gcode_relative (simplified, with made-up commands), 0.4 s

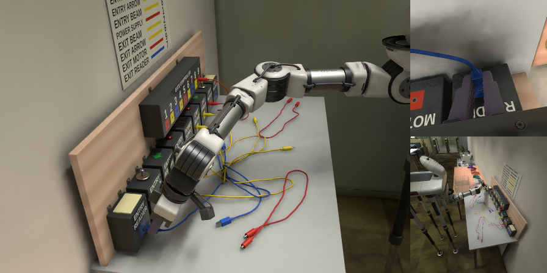R 830 429 55, 52 0 -85, 0 100 0, 13. Base. Camera 516 1052 643, 24 -85 -47, -97 -23 -8

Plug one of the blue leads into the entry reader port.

G91 G1 X9.0 Y-1.5 Z0.0 A-0.2 B0.1 C-0.3 S0.0
